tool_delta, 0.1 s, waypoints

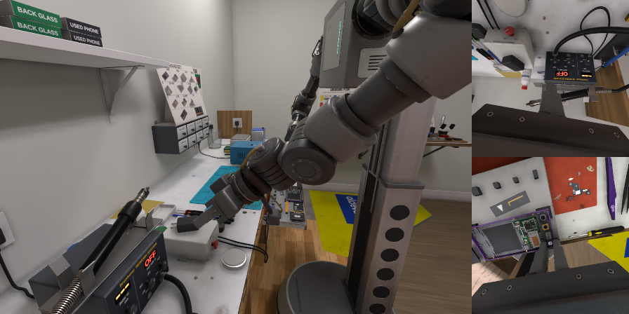R 317 486 1032, 0 100 0, 23 0 97, 13. L -83 269 399, -73 66 17, -34 -13 -93, 0. Base. Camera 528, -1 30 95, 100 3 0

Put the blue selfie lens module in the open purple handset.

R500500495 L500499501500500499501 B500500500
